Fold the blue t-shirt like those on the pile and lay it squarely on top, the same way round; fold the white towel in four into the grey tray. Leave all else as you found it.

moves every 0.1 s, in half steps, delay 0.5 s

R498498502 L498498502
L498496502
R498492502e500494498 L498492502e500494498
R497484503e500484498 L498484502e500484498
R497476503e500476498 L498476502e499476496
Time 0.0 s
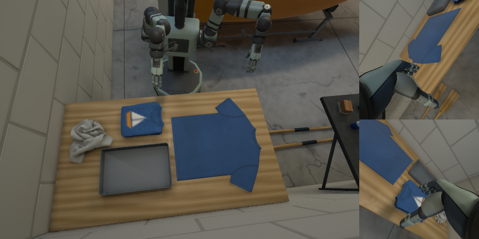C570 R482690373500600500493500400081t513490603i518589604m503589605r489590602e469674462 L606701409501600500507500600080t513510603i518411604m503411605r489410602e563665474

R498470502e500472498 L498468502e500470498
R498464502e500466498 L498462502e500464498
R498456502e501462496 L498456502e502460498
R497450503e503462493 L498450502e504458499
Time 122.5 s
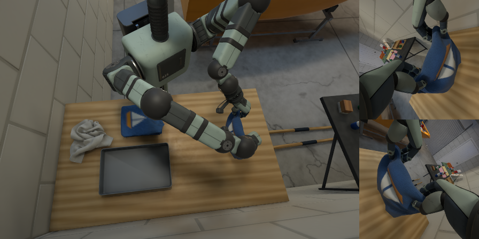C570 R574677288499600500588500548006t514534602i517552604m503552604r489550602e488612301 L571677320499600501404499529004t515465603i518448605m503449605r489453603e560590378

R473498508500522500500e476478503 L498498498498522500500
R475498508500522500500e477478507 L498498498500522500500
R473498506498524500500e479478509 L496498499500524500500
R471498509498524500500 L496496501498524500500
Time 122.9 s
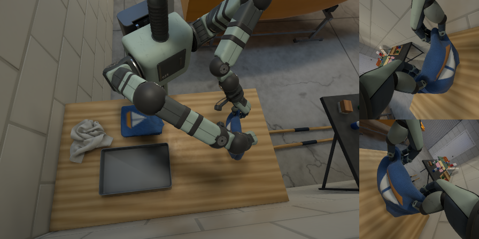C570 R570676289500600500593500536006t513534602i517552604m503552604r489550602e484607302 L570677320500600501409499542004t515465603i518448605m503449605r489453603e561589380

R472498511500524500500 L496496501498524500500
R474498510500524500500 L496498501500524498500
R473498508500522500500 L498498498500522498500
R473498506500522500500 L498498498500522500500
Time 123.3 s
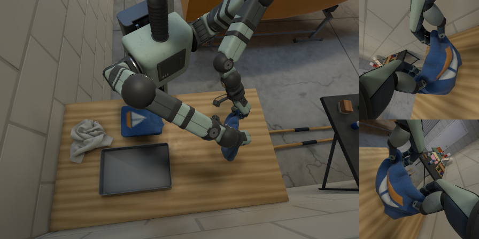C570 R564676290500600500598500519006t513534602i517552604m503552604r489550602e478600304 L570677319500600501418499557004t515465603i518448605m503449604r489453603e565589384

R473498506500524500500 L496498501500524500500
R473498508500524500500 L496498501498524500500
R472496511500522500500 L496496501498524500500
R472498511500522500500 L496498499500522500500
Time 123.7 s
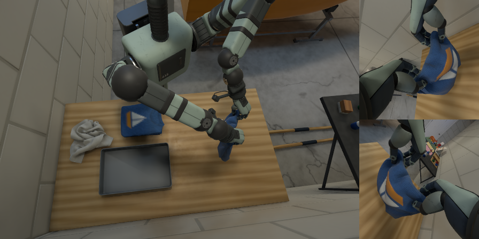C570 R559676292500600500600500502006t513534602i517552604m503552604r489550602e473595307 L569676319500600500429500571004t516465603i518448605m503449604r489453603e569590388

R473498508500524500500 L496498499500522500500
R473498506500524500500 L496498499500524500500
R473498508500524500500 L496496499498524500500
R479498517498524502500 L498496500498524500500e526520517
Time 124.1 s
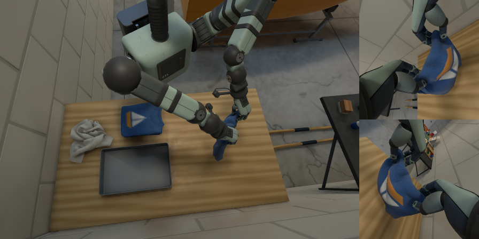C570 R553676293500600500599500485006t513534602i517552604m503552604r489550602e469591310 L569676319500600500442500582004t516465603i518448605m503450604r489453603e573591393

R485498524498524500500 L498498502500524498500
R488500529500524500500 L499498504500524500500
R490500527500524500500 L499498504500524500500
R490500527500526500500 L498498502500526500500
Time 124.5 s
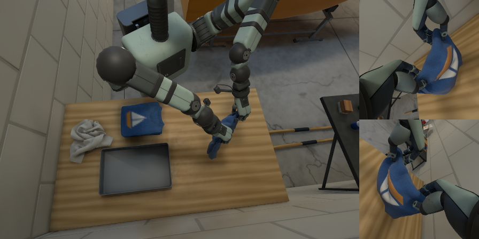C570 R548676295500600500595500468006t512534602i517552604m503552604r489550602e466588314 L568676318500600500458500591004t516465603i518448605m503450604r489453603e578594397

R488498527500526500500 L497500503500526500500
R488498529500524500500 L497500503500524500500
R488500529500524500500e513498522 L497498503500524500500
R488500527500526500500e512502509 L497498503500526500500
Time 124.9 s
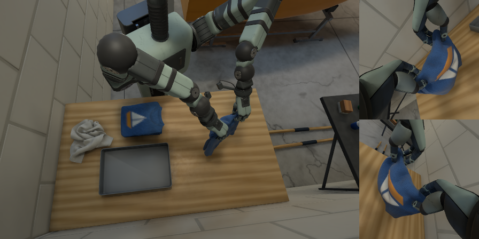C570 R545676300500600500587500451006t512534602i517552604m503552604r489550602e467585320 L568676318500600500474500597004t516465603i518448605m503450604r489453603e583597401

R487500525500524500500e513504503 L498498502498524500500
R489498525500524500500e515504503 L498498500500524500500
R490498527500524500500e517506502 L497498503500524500500
R488500527500526500500e519508504 L497498503500524500500
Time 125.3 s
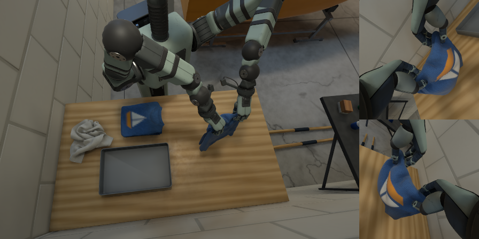C570 R543676305500600500577500436006t512534602i517552604m503552604r489550602e469583328 L568676319500600500493500600004t516465603i518448605m503450604r489453603e586600404

R488500527500526500500e521508503 L497498503500526500500
R488498527500524502500e521508501 L497498503500526498500
R488498527500524500500e523510501 L496498501498524498500
R488500527500524500500e525512501 L496498501500524500500
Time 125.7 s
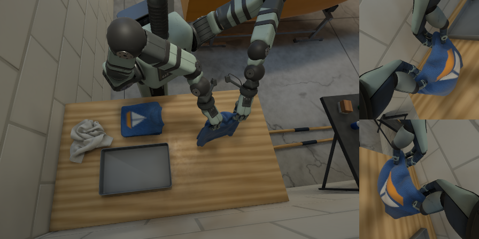C570 R541676310500600500566500425006t512534602i517552604m503552604r489550602e471583330 L569676319500600500509500600004t516465603i518448605m503450604r489453602e589603407

R488500527500524500500e527514502 L497498503500524500500
R488498527500526500500e528514504 L498500502500526500500
R487498525500524500500e525510511 L498500502500524500500
R491500516500514500500 L496498501500514500500
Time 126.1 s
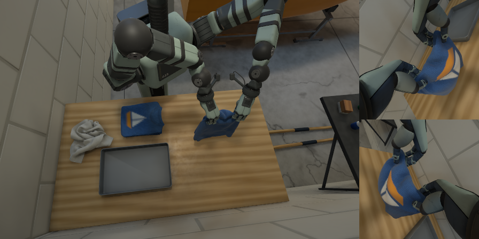C570 R539676317500600500549500413006t512534602i517552604m503552604r489550602e475584331 L568676320500600500529500596004t516465603i518448605m503450604r489453602e591605408

L496498501i499511496
hold
hold
hold
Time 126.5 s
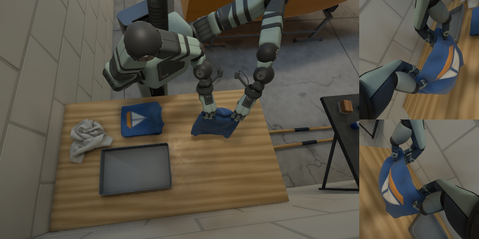C570 R537676322500600500531500405006t511534602i518552604m503552604r489550602e480586331 L569676320500600499546501589004t516465603i518448605m503450604r489453602e592607407

hold
R498498498
hold
hold
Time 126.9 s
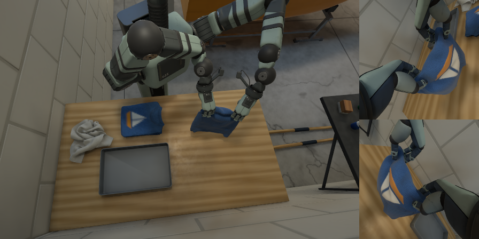C570 R537676324500600500528500404006t511534602i518552604m503552604r489550602e482587332 L568676320500600500550500587004t516465603i518448605m503450604r489453602e592607407

hold
hold
hold
hold
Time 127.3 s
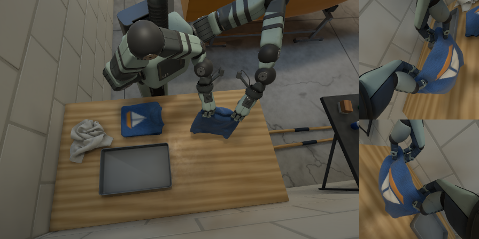C570 R537676323500600500528500404006t511534602i518552604m503552604r489550602e482587332 L569676320500600500550500587004t516465603i518448605m503450604r489453602e592607407

hold
hold
hold
hold
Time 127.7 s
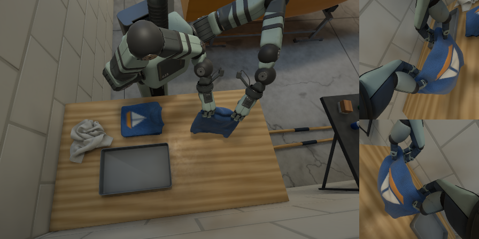C570 R537676323500600500528500404006t511534602i518552604m503552604r489550602e482587332 L568676320500600500550500587004t516465603i518448605m503450604r489453602e592607407

hold
hold
hold
hold
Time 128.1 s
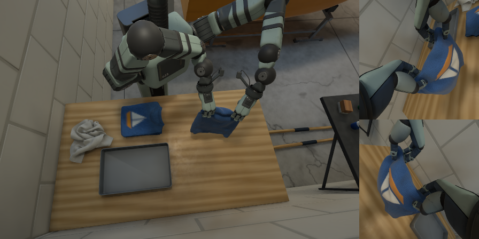C570 R537676323500600500528500404006t511534602i518552604m503552604r489550602e482587332 L569676320500600500550500587004t516465603i518448605m503450604r489453602e592607407

hold
B499502497
B498505491
B496509483
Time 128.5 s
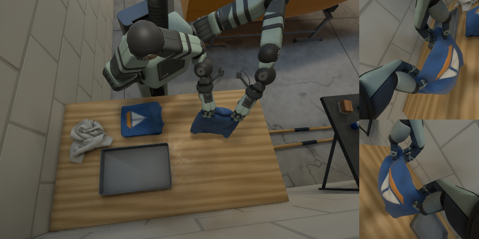C570 R537676323500600500528500404006t511534602i518552604m503552604r489550602e482587332 L569676320500600500550500587004t516465603i518448605m503450604r489453602e592607407

B494513474
B492517466
B490520459
B489524452
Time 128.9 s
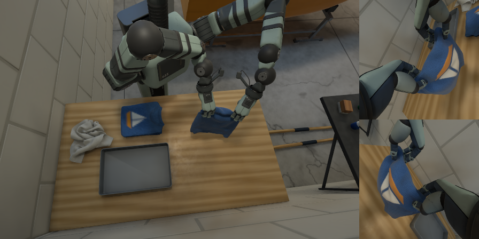C570 R537676323500600500527500404006t511534602i518552604m503552604r489550602e481587332 L568676320500600500550500586004t516465603i518448605m503450604r489453602e592607407

B488528446
B487531440
B485534434
B484536430
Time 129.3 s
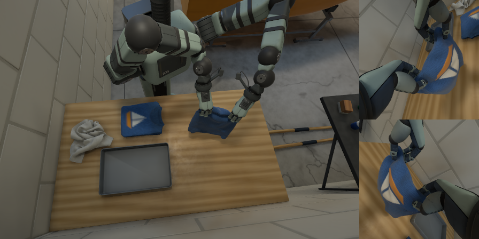C570 R534676325500600500519500402006t511534602i518552604m503552604r489550602e480587337 L565676318500600500557500582004t516465603i518448605m503450604r489453602e596607404

Ri500490498 B484538426
B484540422
Ri499490497r501498500 B483542419
Rt503513495r501497500 B482543417
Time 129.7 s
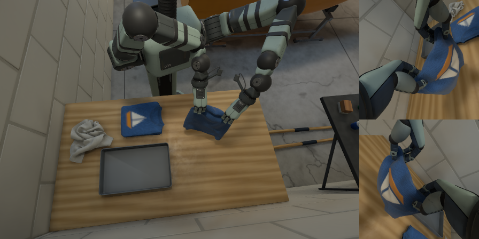C570 R529676328500600500503500400005t511534602i518552604m503552604r489550602e478587349 L558676316500600500570500571004t516465603i518448605m503450604r489453602e602607396

Rm501495499 B482543416
B483544415
Rt504514495 B483544415
Ri500490497 B482543417
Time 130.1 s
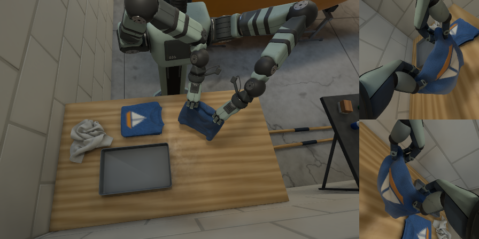C570 R522676333500600500480500402005t511534602i518551605m503552604r489550602e477587364 L549676316500600500584500554004t516465603i518448605m503450604r489453602e609607383

Rm500495498r500497499 B482542419
B483541421
Rt504515494m500494498 B484538425
Rr500497499 B485536428
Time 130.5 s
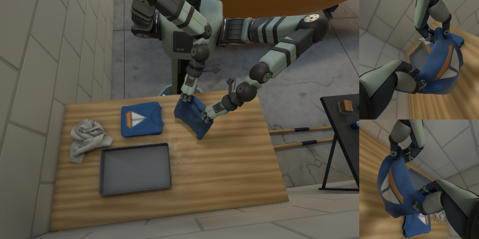C570 R517676341500600500456500410005t511533602i517551605m504551605r490550603e481587382 L538676317500600500595500531004t516465603i518448605m503450604r489453602e614607368

Ri499489496 B486534433
B487532439
Rr500497499 B487528445
B489524452
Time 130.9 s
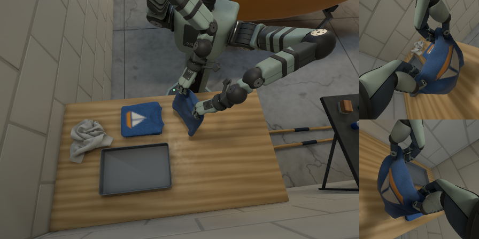C570 R515676348500600500438500421005t511533603i518551605m504551605r489549603e489587398 L530676320500600500599500510004t516465603i518448605m503450604r489453602e615607352

B490521458
B492518466
B494513473
B496509481
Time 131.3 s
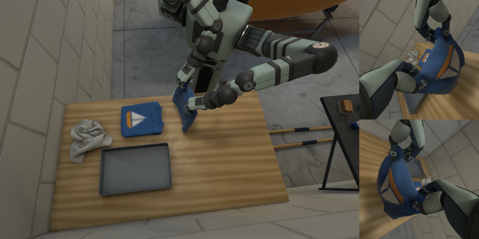C570 R513676356500600500423500437005t511533603i517551605m504551605r489549603e498587409 L522676325500600500599500488004t516465603i518448605m503450604r489453602e612607339

Rt504516494 B497505489
hold
hold
Rr501497499
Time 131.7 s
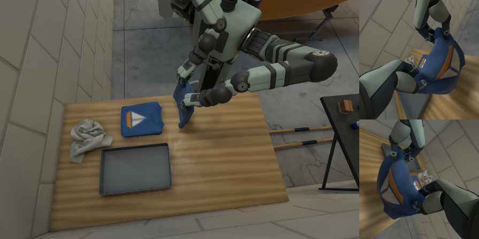C570 R513676360500600500416500446005t511533603i517551605m504551605r489549603e505587415 L519676329500600500597500477004t516465603i518448605m503450604r489453602e609607331

hold
hold
hold
hold
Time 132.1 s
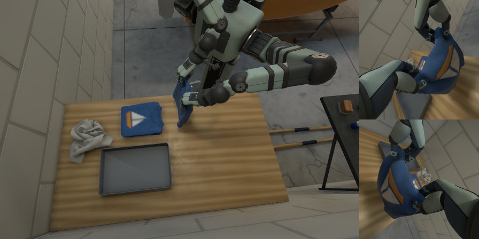C570 R513676361500600500414500449005t511533603i517551605m504551605r489549603e507587417 L518676330500600500597500474004t516465603i518448605m503450604r489453602e608607329

L499498504
hold
R497508503500500498500 L497508503499500496500
R492520502501500494500 L492520500501500494500
